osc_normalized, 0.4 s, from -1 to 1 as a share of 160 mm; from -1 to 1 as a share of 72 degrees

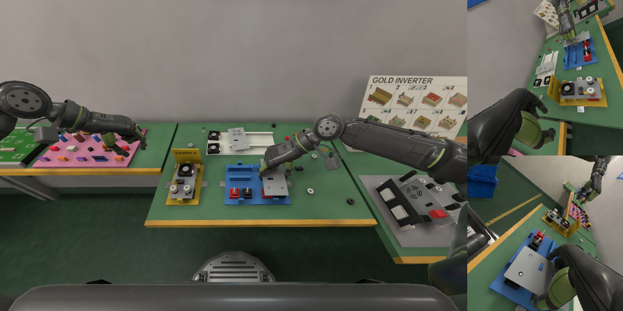R 385 -134 52, -4 0 -100, 0 100 0, 47, tips 15 4 124, 15 88 125, 6 43 72, -9 40 65, -22 40 58. L 417 303 147, 0 0 -100, -58 82 0, 19, tips 15 -23 124, 15 -71 126, 7 -44 74, -10 -40 66, -21 -39 60. Base. Head 0 50. Camera 98 1 500, 64 0 -77, 0 -100 0

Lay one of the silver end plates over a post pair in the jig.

[0.003, 0.002, -0.049, -0.004, 0.001, 0.000, 0.08, 0.000, 0.000, 0.000, 0.000, 0.000, 0.000, 0.000, 0.000, 0.000, 0.000, 0.000, 0.000, 0.000, 0.000, 0.000, -0.002, 0.000, 0.001, 0.000, 0.000, 0.000, 0.59, 0.000, 0.000, 0.000, 0.000, 0.000, 0.000, 0.000, 0.000, 0.000, 0.000, 0.000, 0.000, 0.000, 0.000, 0.000, 0.000, 0.000, 0.000, 0.000, 0.000]
